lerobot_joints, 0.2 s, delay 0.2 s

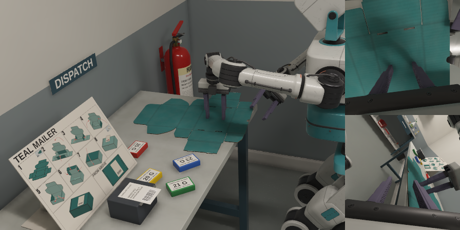R joints 47 71 -84 119 -22 24 -155, 362 -72 803, 18 94 -28, 69 9 72, 66. L joints 101 12 -108 75 -76 78 -23, 521 44 815, 1 0 -100, -99 -12 -1, 59. Torso joints 255. Base. Camera -100 1562 1698, 43 -78 -47, -90 -44 -9
{"right_j1.pos": 47.2, "right_j2.pos": 70.6, "right_j3.pos": -83.6, "right_j4.pos": 119.5, "right_j5.pos": -22.2, "right_j6.pos": 24.4, "right_j7.pos": -155.3, "right_grip.pos": 52, "left_j1.pos": 100.6, "left_j2.pos": 12.2, "left_j3.pos": -107.6, "left_j4.pos": 74.8, "left_j5.pos": -76.0, "left_j6.pos": 78.1, "left_j7.pos": -23.3, "left_grip.pos": 46, "t1.pos": 254.6, "forward.pos": 0.0, "left.pos": 0.0, "turn_left.pos": 0.0}

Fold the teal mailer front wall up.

{"right_j1.pos": 47.2, "right_j2.pos": 70.2, "right_j3.pos": -83.6, "right_j4.pos": 119.0, "right_j5.pos": -22.3, "right_j6.pos": 24.4, "right_j7.pos": -155.3, "right_grip.pos": 52, "left_j1.pos": 102.7, "left_j2.pos": 13.2, "left_j3.pos": -108.8, "left_j4.pos": 87.5, "left_j5.pos": -76.7, "left_j6.pos": 75.0, "left_j7.pos": -12.4, "left_grip.pos": 47, "t1.pos": 255.0, "forward.pos": 0.0, "left.pos": 0.0, "turn_left.pos": 0.0}
